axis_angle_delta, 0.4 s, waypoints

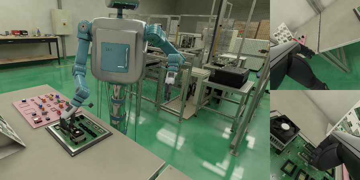R 478 -157 30, 4 -3 -100, 86 -51 5, 0, tips 15 40 123, 18 52 124, 7 52 125. L 257 377 229, 0 0 -100, -100 0 0, 96, tips 15 12 123, 21 -106 124, 4 -106 125. Base. Camera 1197 346 622, -91 -16 -38, -20 98 6

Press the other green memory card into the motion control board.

right position: 0.0 -0.2 -0.2; rotation: -0.30 -0.55 -0.77 0.2; thumb: 0.1 0.4 -0.1; index: 0.0 -0.2 -0.1; middle: -0.1 -0.2 -0.1
left position: 0.0 0.0 0.0
base: 0.0 0.0 0.0
